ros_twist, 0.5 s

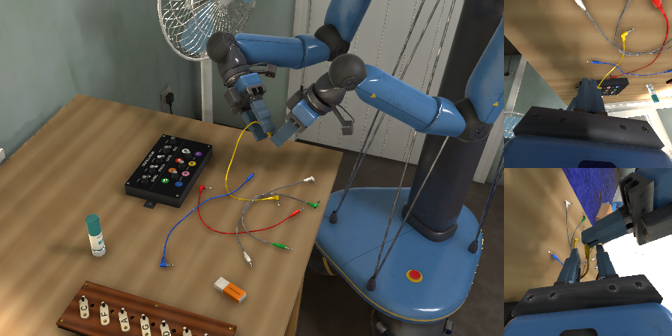R 521 -53 118, 0 85 -53, -13 52 84, 32. L 499 -25 106, 44 -36 -82, 82 54 21, 2. Camera 1107 792 867, -42 -64 -64, -85 53 3

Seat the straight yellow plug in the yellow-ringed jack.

right_twist: {linear: {x: 0.000, y: 0.000, z: 0.000}, angular: {x: 0.00, y: 0.00, z: -0.01}}
right_gripper: {position: 0.000}
left_twist: {linear: {x: 0.000, y: 0.000, z: 0.000}, angular: {x: 0.00, y: 0.00, z: 0.00}}
left_gripper: {position: 0.000}
